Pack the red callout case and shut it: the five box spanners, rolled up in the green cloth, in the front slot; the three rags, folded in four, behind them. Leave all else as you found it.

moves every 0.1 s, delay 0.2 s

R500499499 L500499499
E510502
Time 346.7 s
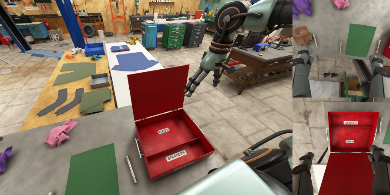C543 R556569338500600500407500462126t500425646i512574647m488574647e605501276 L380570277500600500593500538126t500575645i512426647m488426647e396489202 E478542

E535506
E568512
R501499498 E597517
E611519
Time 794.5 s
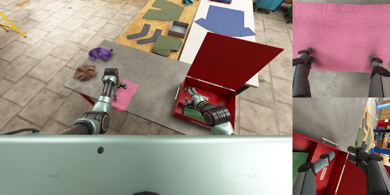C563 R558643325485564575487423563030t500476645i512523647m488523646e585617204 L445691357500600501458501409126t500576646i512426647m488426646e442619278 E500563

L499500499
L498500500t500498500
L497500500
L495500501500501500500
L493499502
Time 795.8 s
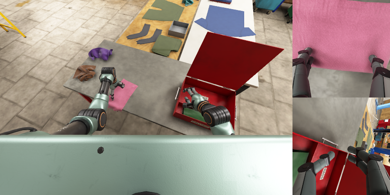C564 R558643325485564575487423563030t500476645i512523647m488523646e585617204 L440691359500600501456501410126t500575645i512426647m488426646e439617281 E500563

hold
L499500499
hold
hold
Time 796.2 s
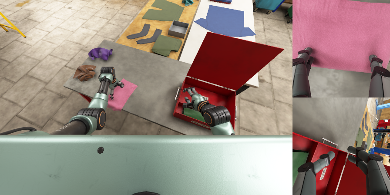C564 R558643325485564575487423563030t500476645i512523647m488523646e585617204 L439691360500600501456501410126t500575646i512426647m488426646e438617281 E500563

Lt500499500
L500500499501501499500
Lt500498500i500501500m500501500
L499493498t500490500i500509500m500510500
L499483497t500487500i500512500m500512500
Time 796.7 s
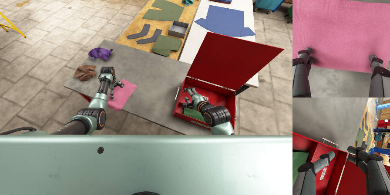C564 R558643325485564575487423563030t500476645i512523647m488523646e585617204 L439691360500600501456501410126t500576645i512426647m488426646e438617281 E500563

L498478495503500499500t500489500i500511500m500512500
L496477490506500497500t500492500i500511500m500511500
L494479483510500495500t500494500i500511500m500512500
L492482478513501493500t500494500i500511500m500512500
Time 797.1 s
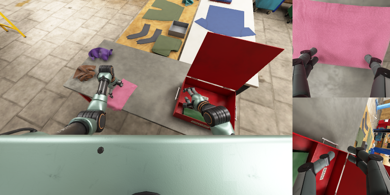C564 R558643324485564575487424563030t500476645i512523647m488523646e585617204 L438685358502600504456504411106t500562646i512439647m488440647e437621274 E500563

L490486474514501493500t500494500i500511500m500512500
L488488471514501493500t500493500i500511500m500512500
L488490470514501492500t500492500i500511500m500505500
L488492469514501492500t500492500i500504500m500505500
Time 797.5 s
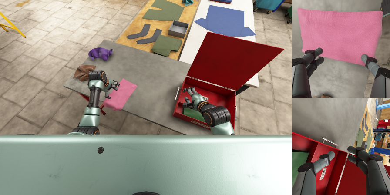C563 R558643325485564575487423563030t500476645i512523647m488523646e586617204 L435677349511597523456525414084t500554646i512453647m488454647e427627254 E500563

L488495469515501493500t500491500i500504500m500504500
L489498472514501493500t500491500
L490501472514500492500t500497499i500506499m500505499
L490504473514500492500t500486498i500514498m500513498
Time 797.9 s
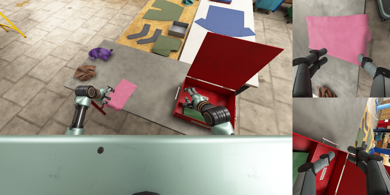C563 R558643325485564575487423563030t500476645i512523647m488523646e586617205 L430674337522588542459548422067t500544646i512460647m488461647e410624230 E500563

L490508473514500492500t500496500i500503500m500503500
L491511474515501492500t500500501i500496500m500496500
L492512477513500493500t500505501m500493501
L492513481511500495500t500503500
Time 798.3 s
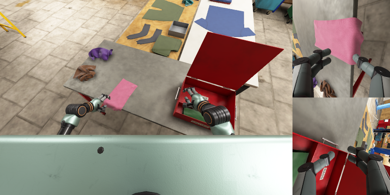C563 R558643325485564575487423563030t500476645i512523647m488523646e586617205 L426677326532574559466567434050t500535645i512468646m488468646e397613213 E500563

L494513485510500495500
L496513487509500495500
L496512490509500496500
L497513490508500496500
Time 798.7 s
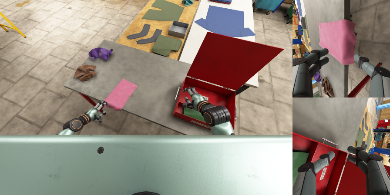C563 R558643325485564575487423563030t500476645i512523647m488523646e586617205 L423682318538560570472580446059t500539646i512462646m488463647e396610207 E500563

L497514491508500496500
L497517492509500496500
L497521493509500495500
L497520494508500496500
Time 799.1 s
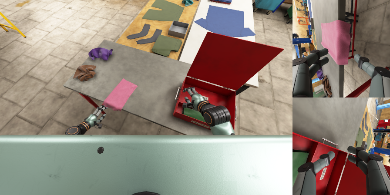C563 R558643325485564575487423563030t500476645i512523647m488523646e586617205 L422689314541549577477587457060t500539646i512462646m488462647e401613206 E500563

L498516496507500497500
L499508498504500499500
L500502500
L501500500500500500500
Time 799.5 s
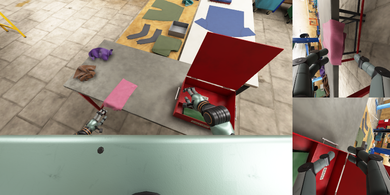C563 R558643325485564575487423563030t500476645i512523647m488523646e586617205 L420697312543538582483593466060t500539646i512462646m488462647e406617210 E500563

hold
Lt500502500i500497501m500497500
L503501504t500504500i500496501m500496500
L506503509t500502500i500498500m500497500
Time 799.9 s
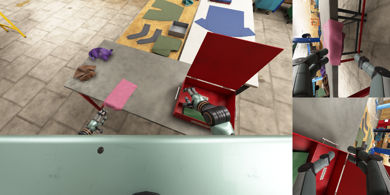C563 R558643325485564575487423563030t500476645i512523647m488523646e586617205 L421697312543537582482593467060t500539646i512462646m488462647e406617211 E500563

L507503512t500505500i500495500m500494500
L507502512t500502500i500497500m500497500
L507502511t500506500i500494500m500494500
L506502511t500503500i500497500m500498500
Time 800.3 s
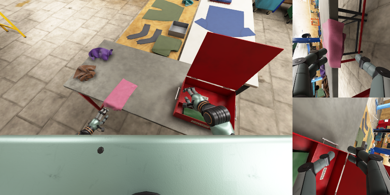C563 R558643325485564575487423563030t500476645i512523647m488523646e585617205 L423698316543537582482593467069t500544646i512458647m488457647e408620214 E500563

L506502511t500505500i500495500m500495500
L506501512
L506500511
L506499512m500499500
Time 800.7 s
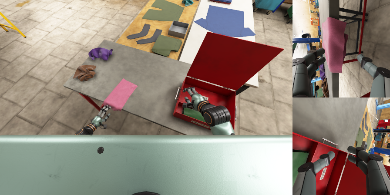C563 R558643325485564575487423563030t500476645i512523647m488523646e586617205 L426699321543537582482593467078t500548646i512453647m488453647e411622218 E500563

L507499513
L508499515
L508499514
L508499514
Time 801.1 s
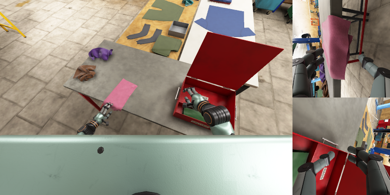C563 R558643325485564575487423563030t500476645i512523647m488523646e585617205 L429699327543537582482593467081t500550646i512451647m488451647e414624222 E500563

L507499512
L506499511
L504499508
L503498505t500498500i500502500m500502500
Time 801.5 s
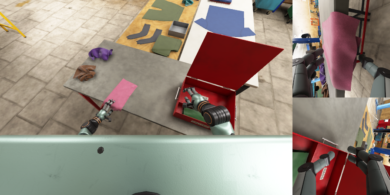C563 R558643325485564575487423563030t500476645i512523647m488523646e585617205 L432699333543538582482593467081t500550646i512451647m488451647e416626226 E500563

L501496501t500496500m500503500
L499495498t500498500i500501500m500501500
L498494496t500497500i500504500m500504500
L498494496i500504500m500505500
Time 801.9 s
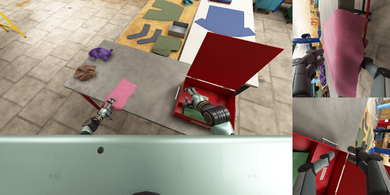C563 R558643325485564575487423563030t500476645i512523647m488523646e585617205 L433698335543538582482593467077t500547646i512453647m488453647e416626226 E500563

L498495495t500498500i500504500
L498496494t500497500i500505500m500505500
L498496494m500505500
L497496494t500496500i500505500m500505500
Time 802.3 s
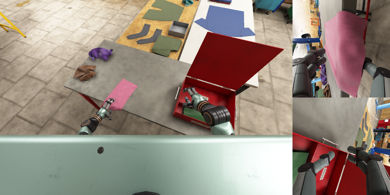C563 R558643325485564575487423563030t500476645i512523647m488523646e585617205 L432696333543538582482593467071t500545646i512456647m488457647e415625223 E500563

L497497495t500495500i500505500m500505500
L498497495i500505500m500505500
L498497496t500495500i500505500m500505500
L498497496t500495500i500505500m500505500
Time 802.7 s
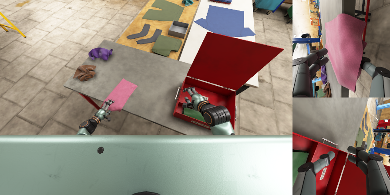C563 R558643325485564575487423563030t500476645i512523647m488523646e585617205 L431695331543538582482593467060t500540646i512462647m488463647e413624221 E500563

L498498496t500495500i500505500m500505500
L498498496t500495500i500506500m500505500
L499498496t500495500i500506500m500505500
L499498497t500495500i500506500m500505500
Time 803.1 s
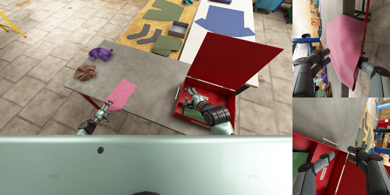C563 R558643325485564575487423563030t500476645i512523647m488523646e585617205 L430694329543538582482593467049t500535646i512468647m488469647e412623219 E500563

L499499497t500495500i500505500m500505500
L499499497t500494500i500506500m500505500
L499499497t500494500m500505500
L499500498t500494500i500506500m500505500
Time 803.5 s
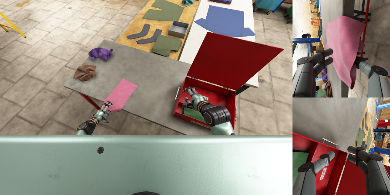C563 R558643325485564575487423563030t500476645i512523647m488523646e585617205 L429694328543538582482593467037t500529646i512474647m488475647e412623218 E500563

L499500498t500494500m500504500
L499500498t500494499i500505499m500504499
L499500498t500498500i500503500m500502500
L499501498t500496499i500503499m500503499
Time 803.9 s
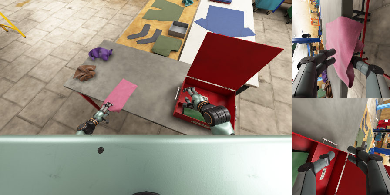C563 R558643325485564575487423563030t500476645i512523647m488523646e585617205 L429694327543538582482593467024t500521646i512481647m488480647e411622218 E500563

L499501498t500490496i500508497m500508497
L500501499t500495500i500505500m500504500
L500501499m500502501
L500501499t500500502i500502502m500501502
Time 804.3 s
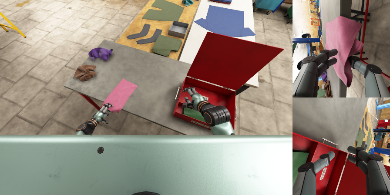C563 R558643325485564575487423563030t500476645i512523647m488523646e585617205 L428695327543538582482593467010t500514643i512487645m488486645e411622218 E500563

Lt500498501m500503501
L500500499t500491497i500507498m500507498
Lt500482492i500514494m500514494
Lt500477487i500519490m500519491
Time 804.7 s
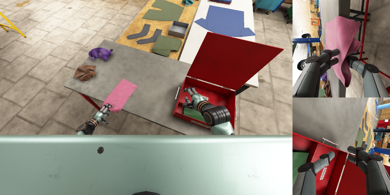C563 R558643325485564575487423563030t500476645i512523647m488523646e585617205 L428695327543538582482593467007t500512645i512489647m488488647e411622218 E500563

L500500499i500517492m500515493
hold
Lt500482490
hold
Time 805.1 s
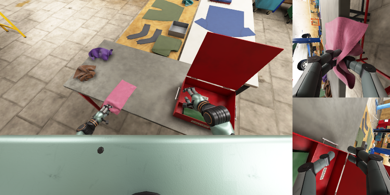C563 R558643325485564575487423563030t500476645i512523647m488523646e585617205 L428695326543537582482593467000t500505643i512494645m488493644e411622218 E500563

hold
L498498496499500501500
L495496492497500501500m500515493
L493494488495500502500
L491492484494500503500
L490491483494500503500
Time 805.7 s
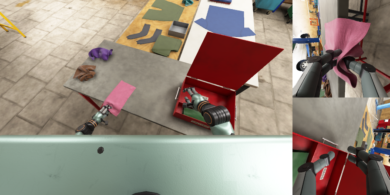C563 R558643325485564575487423563030t500476645i512523647m488523646e585617205 L427694324543541581481591464000t500505643i512494645m488493644e409620214 E500563

L491491484494500503500
L492491486495500503500i500516492
L493491487495500503500
L493492488494500503500
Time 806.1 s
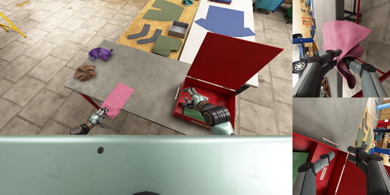C563 R558643325485564575487423563030t500476645i512523647m488523646e586617205 L423691317541550576477587456000t500505643i512494645m488493644e402614208 E500563

L494492488494500503500
L494492489494500503500
L494492489494500503500
L494492490494500503500
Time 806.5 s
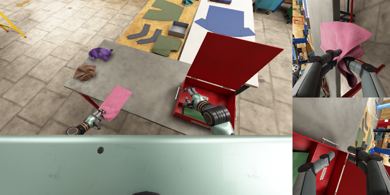C563 R558643325485564575487423563030t500476645i512523647m488523646e586617205 L420688312538558572473581449000t500505643i512494645m488493644e395608204 E500563

L495493491494500503500
L496493491494500503500
L496492492494500503500
L497493493494499503500
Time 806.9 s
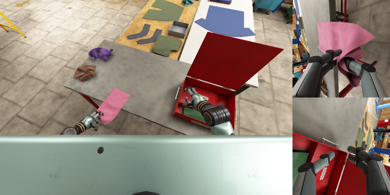C563 R558643325485564575487423563030t500476645i512523647m488523646e586617205 L417685307535567566469575441000t500505643i512494645m488493644e388601203 E500563

L497494495495499503500
L498495496496500502500
L499497498498500501500
hold
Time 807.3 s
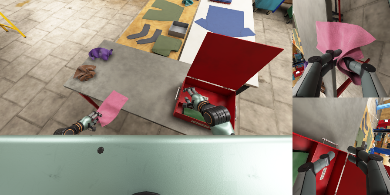C563 R558643325485564575487423563030t500476645i512523647m488523646e586617205 L415683304532573560466568435000t500505643i512494645m488493644e383597204 E500563

hold
hold
hold
L500499500499500500500
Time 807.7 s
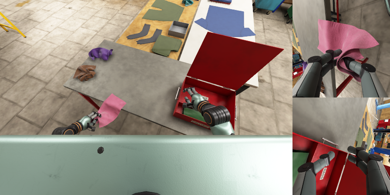C563 R558643325485564575487423563030t500476645i512523647m488523646e586617205 L415682304531574560465567435000t500505643i512494645m488493644e383596204 E500563

L501499500
hold
hold
hold
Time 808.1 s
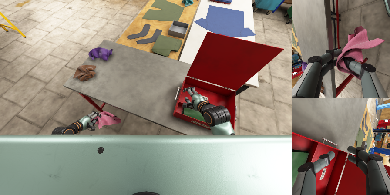C563 R558643325485564575487423563030t500476645i512523647m488523646e586617205 L415682304531575559465567434000t500505643i512494645m488493644e383596204 E500563

hold
hold
hold
hold
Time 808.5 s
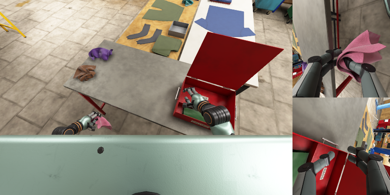C563 R558643325485564575487423563030t500476645i512523647m488523646e586617205 L415682304531575559465567434000t500505643i512494645m488493644e383596204 E500563

hold
hold
hold
hold
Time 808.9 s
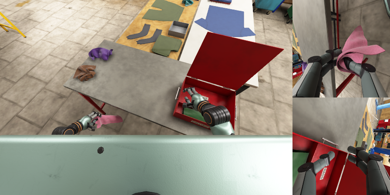C563 R558643325485564575487423563030t500476645i512523647m488523646e586617205 L415682304531575559465567434000t500505643i512494645m488493644e383596204 E500563

hold
hold
hold
hold
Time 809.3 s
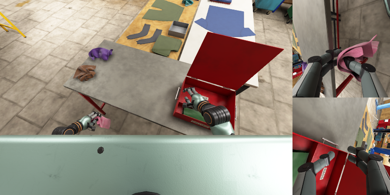C563 R558643325485564575487423563030t500476645i512523647m488523646e586617205 L415682304531575559465567434000t500505643i512494645m488493644e383596204 E500563

hold
hold
hold
hold
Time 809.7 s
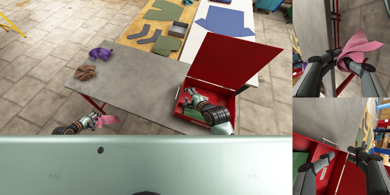C563 R558643325485564575487423563030t500476645i512523647m488523646e586617205 L415682304531575559465567434000t500505643i512494645m488493644e383596204 E500563

hold
hold
hold
hold
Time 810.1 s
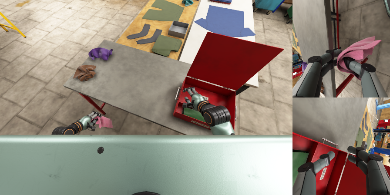C563 R558643325485564575487423563030t500476645i512523647m488523646e586617205 L415682304531575559465567434000t500505643i512494645m488493644e383596204 E500563

hold
hold
hold
hold
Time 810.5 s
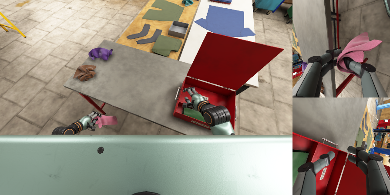C563 R558643325485564575487423563030t500476645i512523647m488523646e586617205 L415682304531575559465567434000t500505643i512494645m488493644e383596204 E500563

hold
hold
hold
hold
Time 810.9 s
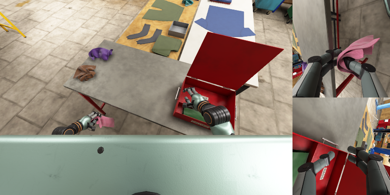C563 R558643325485564575487423563030t500476645i512523647m488523646e586617205 L415682304531575559465567434000t500505643i512494645m488493644e383596204 E500563

hold
hold
hold
hold
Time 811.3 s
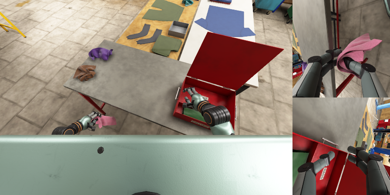C563 R558643325485564575487423563030t500476645i512523647m488523646e586617205 L415682304531575559465567434000t500505643i512494645m488493644e383596204 E500563

hold
hold
hold
hold
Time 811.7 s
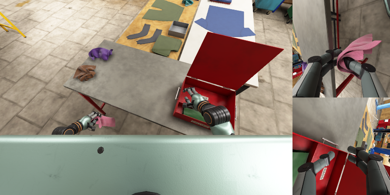C563 R558643325485564575487423563030t500476645i512523647m488523646e586617205 L415682304531575559465567434000t500505643i512494645m488493644e383596204 E500563

hold
hold
hold
hold
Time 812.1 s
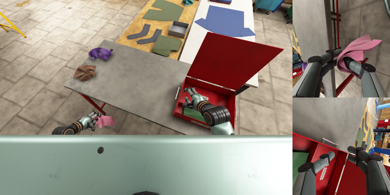C563 R558643325485564575487423563030t500476645i512523647m488523646e586617205 L415682304531575559465567434000t500505643i512494645m488493644e383596204 E500563

hold
hold
hold
hold
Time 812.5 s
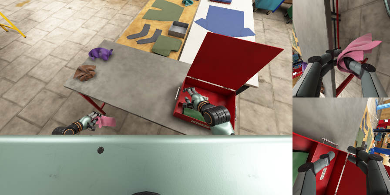C563 R558643325485564575487423563030t500476645i512523647m488523646e586617205 L415682304531575559465567434000t500505643i512494645m488493644e383596204 E500563

hold
hold
hold
hold
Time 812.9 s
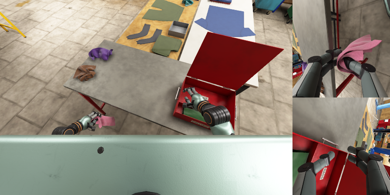C563 R558643325485564575487423563030t500476645i512523647m488523646e586617205 L415682304531575559465567434000t500505643i512494645m488493644e383596204 E500563

hold
hold
hold
hold
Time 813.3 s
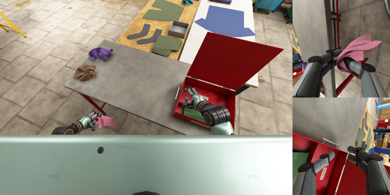C563 R558643325485564575487423563030t500476645i512523647m488523646e586617205 L415682304531575559465567434000t500505643i512494645m488493644e383596204 E500563

hold
hold
hold
hold
